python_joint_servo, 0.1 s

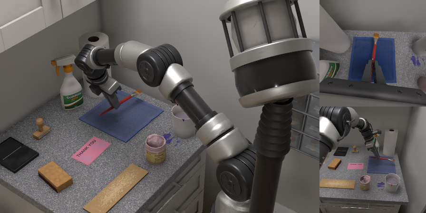R joints 12 57 2 61 -29 61 -80, 660 -230 982, 1 -40 -92, -99 10 -6, 9. Torso joints 263. Camera -378 891 2149, 47 -63 -61, -81 -59 -1
arm.servo_j([0.208, 0.990, 0.042, 1.058, -0.505, 1.059, -1.401])
arm.gripper.move(0.009)
torso.move(0.263)

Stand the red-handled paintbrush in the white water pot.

arm.servo_j([0.239, 0.902, 0.037, 1.097, -0.409, 1.043, -1.215])
arm.gripper.move(0.004)
